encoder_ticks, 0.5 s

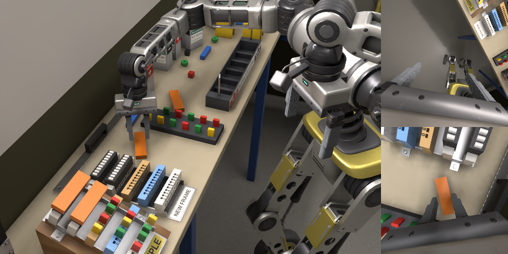R joints 82 40 -90 82 -88 75 -39, 521 -178 906, 4 21 -98, 98 -18 0, 34. L joints -5 128 40 112 -42 100 -138, 298 272 1221, 0 0 -100, 0 -100 0, 110. Torso joints 421. Base. Camera 688 782 1735, -24 -73 -64, -95 32 0
2978,2506,1029,2985,1047,2897,1609,34,1996,3501,2498,3325,1569,3188,479,110,421,0,0,2048

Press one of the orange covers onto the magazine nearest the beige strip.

2965,2503,1025,2979,1040,2883,1606,46,1995,3501,2498,3324,1569,3188,479,110,421,0,0,2048
